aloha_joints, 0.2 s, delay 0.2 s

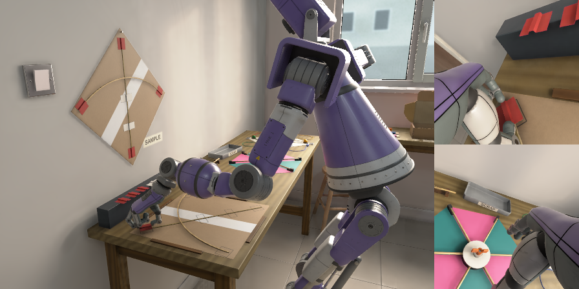R joints 83 109 -91 124 -139 40 -110, 335 -484 195, 0 0 -100, 89 -45 0, 96, tips 15 -12 123, 21 106 124, 4 106 125, -13 107 122. L joints 37 23 -15 81 -6 -73 62, 525 334 9, -1 -1 -100, -68 -73 1, 20, tips 16 -22 107, 17 -71 108, 7 -44 67, -10 -41 60. Torso joints 467. Base. Camera -157 1078 561, 46 -85 -27, -88 -47 -2
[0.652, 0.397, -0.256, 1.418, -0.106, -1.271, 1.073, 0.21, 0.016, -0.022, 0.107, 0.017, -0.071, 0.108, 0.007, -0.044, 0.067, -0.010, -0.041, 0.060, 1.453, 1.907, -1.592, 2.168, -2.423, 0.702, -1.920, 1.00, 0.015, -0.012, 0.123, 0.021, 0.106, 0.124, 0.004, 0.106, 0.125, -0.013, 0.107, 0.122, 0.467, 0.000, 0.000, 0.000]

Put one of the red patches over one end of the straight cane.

[0.652, 0.389, -0.264, 1.383, -0.124, -1.229, 1.083, 0.06, 0.016, -0.024, 0.105, 0.017, -0.067, 0.106, 0.007, -0.044, 0.068, -0.010, -0.041, 0.060, 1.453, 1.907, -1.592, 2.167, -2.422, 0.702, -1.921, 1.00, 0.015, -0.012, 0.123, 0.021, 0.106, 0.124, 0.004, 0.106, 0.125, -0.013, 0.107, 0.122, 0.467, 0.000, 0.000, 0.000]
